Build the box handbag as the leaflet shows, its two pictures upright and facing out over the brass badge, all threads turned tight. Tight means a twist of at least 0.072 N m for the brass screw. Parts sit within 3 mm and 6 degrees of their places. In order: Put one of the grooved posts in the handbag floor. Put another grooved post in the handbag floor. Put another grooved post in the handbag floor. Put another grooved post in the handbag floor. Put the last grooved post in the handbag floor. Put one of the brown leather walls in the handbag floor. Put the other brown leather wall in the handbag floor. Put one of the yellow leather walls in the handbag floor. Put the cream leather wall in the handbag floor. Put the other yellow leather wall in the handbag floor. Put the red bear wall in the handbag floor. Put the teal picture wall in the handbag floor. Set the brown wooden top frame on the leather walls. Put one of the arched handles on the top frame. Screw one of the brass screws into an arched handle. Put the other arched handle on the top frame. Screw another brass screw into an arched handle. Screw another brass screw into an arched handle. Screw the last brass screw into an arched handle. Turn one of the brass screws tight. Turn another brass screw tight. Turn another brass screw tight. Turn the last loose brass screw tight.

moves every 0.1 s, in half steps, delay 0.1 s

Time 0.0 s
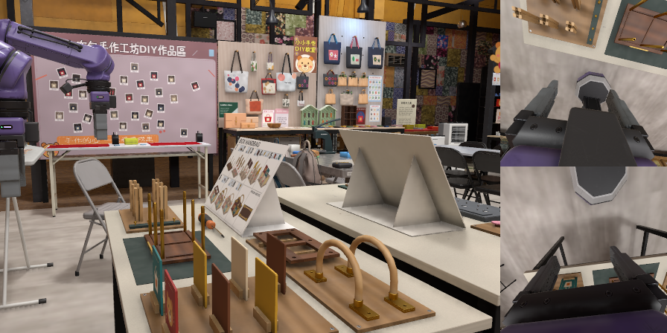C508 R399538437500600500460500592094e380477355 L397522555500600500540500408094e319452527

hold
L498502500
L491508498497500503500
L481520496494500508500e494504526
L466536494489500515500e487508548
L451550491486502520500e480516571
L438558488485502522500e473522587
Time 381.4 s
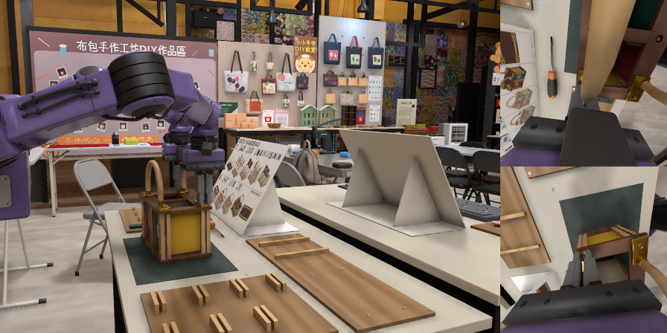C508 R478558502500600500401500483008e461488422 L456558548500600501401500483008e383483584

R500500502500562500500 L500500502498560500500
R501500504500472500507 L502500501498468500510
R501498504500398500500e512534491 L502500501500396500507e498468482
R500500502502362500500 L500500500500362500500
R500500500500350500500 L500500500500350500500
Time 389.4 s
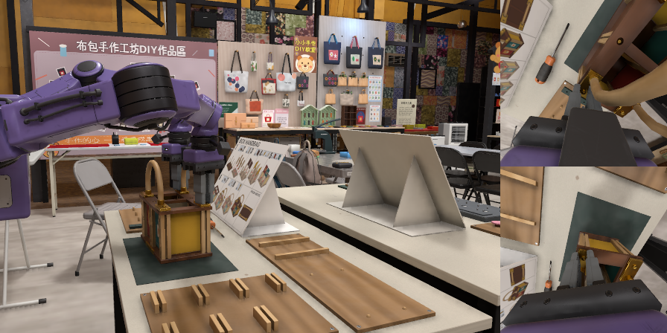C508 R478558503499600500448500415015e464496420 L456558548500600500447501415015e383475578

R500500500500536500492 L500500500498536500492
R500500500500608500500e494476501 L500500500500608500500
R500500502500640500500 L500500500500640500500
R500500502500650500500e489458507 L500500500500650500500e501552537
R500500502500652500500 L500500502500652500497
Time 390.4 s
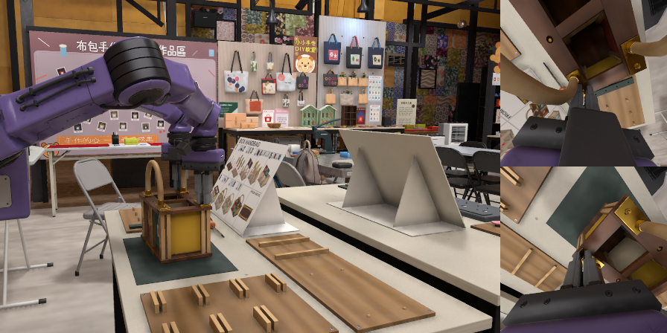C508 R478558503500600500402500519015e461486422 L456558548500600500402500519018e383487586

R502500500500362500500e516546490 L502500500500360500500
R501500498500350500500 L500500498500350500500
R500500498500348500500e514548490 L498500499500348500500e498452467
R500500500502348500500 L498500500500348500500
R500502500502362500500 L499500502500364500500
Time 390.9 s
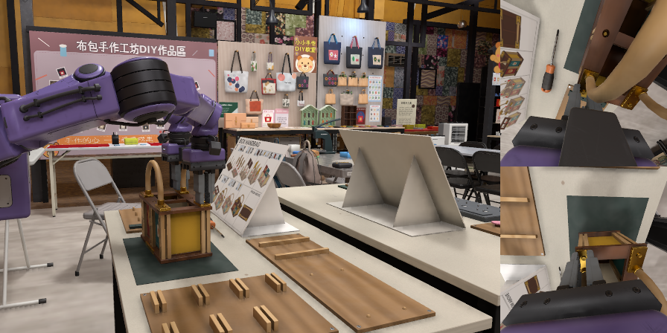C508 R478558503499600500430500429015e464495421 L456558548500600500430500429015e383477580

R500500500500440500500e503518497 L500500502500440500500
R500500500500530500492 L500500500500530500492
R500500500500606500500e493474504 L500500500500604500500e500540533
R500500502500640500500 L500500502500640500500
R500500502500650500500e490460509 L500500500500650500500
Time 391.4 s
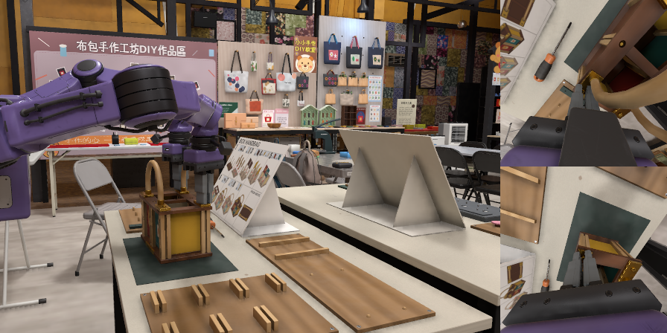C508 R478558503500600501423500436008e463494420 L456558548500600500423500436008e383478581

R500500502498652500497 L500500502500654500500
R500500502498654500500e486456512 L500500502500652500497e500554533
R500500502500638500500 L500500502500638500505
R500500502500560500500 L500500502500560498500
R500500502500470500507e503510497 L500500502500470498510e497492497
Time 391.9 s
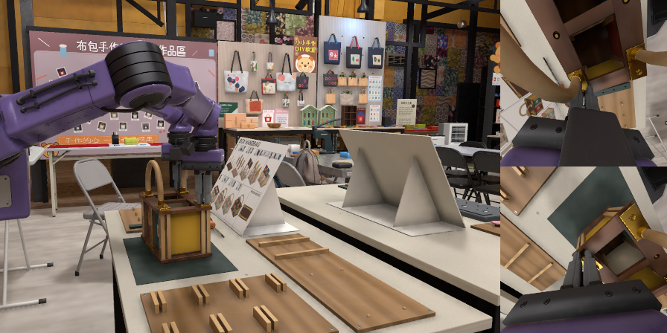C508 R478558503500600500403500525008e461486422 L456558548500600500403500525008e383488586

R500500502500396500500 L502500501500394500507
R500500502502362500500e516546490 L500500500498360500500e500456475
R500500500502350500500 L500500498498350500500
R501500498502348500500e514548490 L500500498498348500500e498452467
R500500500500348500500 L500500498500348500500
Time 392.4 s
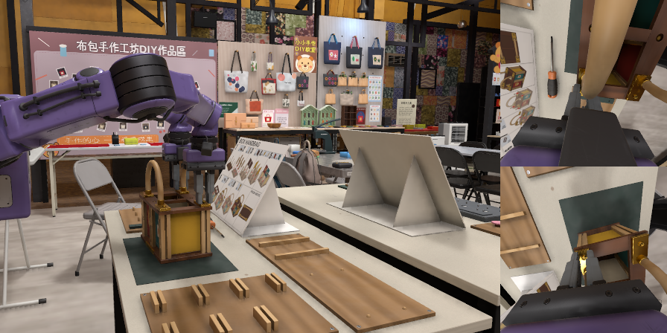C508 R478558503499600501417500445015e463493421 L456558548500600500417500445015e383479582

R500500500500362498500 L500500502500362500500e499458463
R500500500500440500500 L500500500500440500500
R500500500500530500492e498492499 L500500500500532500492
R500500500500606500500 L500500500500606500500
R500500500500640500500e491464504 L500500502500640500500e501550539
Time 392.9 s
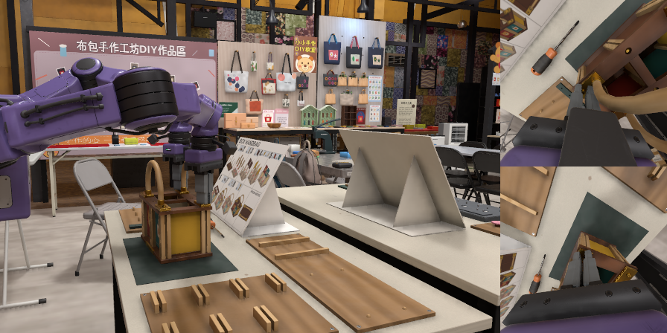C508 R478558503499600500437500422008e464495420 L456558548500600500437500422008e383477579

R500500500500650500500 L500500500500650500500
R500500500500652500497e488460509 L500500500500652500500
R500500500498652500505 L500500500500652500497
R500500500498638500500e486462512 L500500502500638500504e500548527
R500500500500560500500 L500500502500560500500
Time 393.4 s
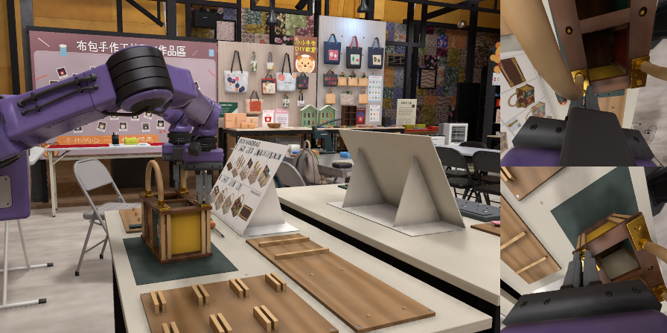C508 R478558503500600500401500513008e461487422 L456558548500600500401500514008e383486586

R500500500500470500510 L500500502500470498510
R500500500500396500507e512534491 L500500502500394500507e498468484
R500500500500362500500 L500500498500360500500
R500500500500350500500 L500500498498350500500
R502500500502348500500e514546490 L500500500500348500500e500452467
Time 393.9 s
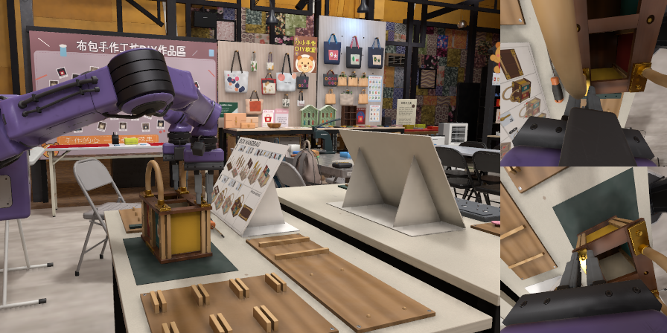C508 R478558503500600500407500464015e462491421 L456558548500600500407500463015e383481583

R500500500502348500500 L500500500500348500500
R500500500502362500500e511544493 L500500500500362500500
R500500500500440500500 L500500500500440500500
R500500500500530500492e499494502 L500500500500532500492
R500500500500606500500 L500500500500606500500
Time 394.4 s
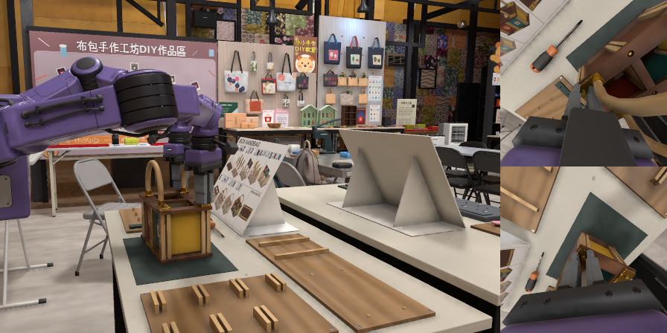C508 R478558503499600501450500413009e464497420 L456558548500600500450501413008e383475578

R500500500500640500500e491462504 L500500500500638500500e501550539
R500500500498650500500 L500500500500650500500
R500500500498652500497e488460511 L500500500500652500497
R500500500498652500500 L500500500500654500500
R500500500500638500500 L500500500500638500500e500550527
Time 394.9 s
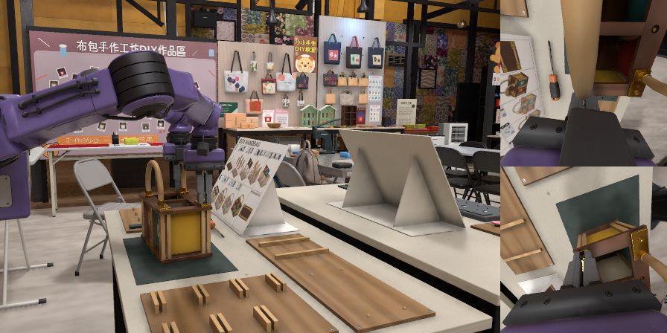C508 R478558503500600500400500494008e462489422 L456558548500600500400500494008e383485585

R500500500500560500500 L500500500500560500500
R500500500500470500507e503510497 L500500500500468500507
R500500500500396500500 L500500500500394500500
R500500500500360500500e516546490 L500500500500360500500e496456476
R500500500500350500500 L500500500500350500500
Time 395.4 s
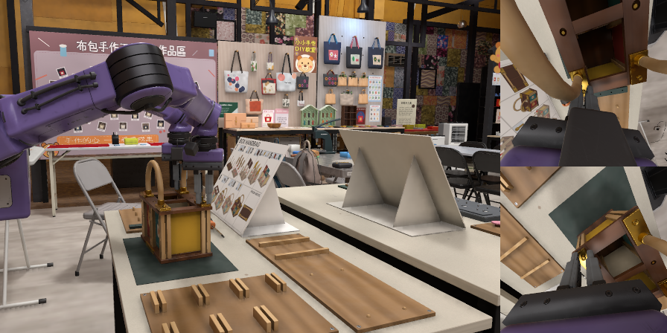C508 R478558503500600500401500483015e462489422 L456558548500600500401500483010e383484584

R500500500502348500500e514548490 L500500500500348500500
R500500500502348500500 L500500502500348500500
R500500500502362500500e511542493 L500500502500362500500e498458467
R502500500500436500500 L500500502500436498500
R500500502500522500492 L500500502500522500492
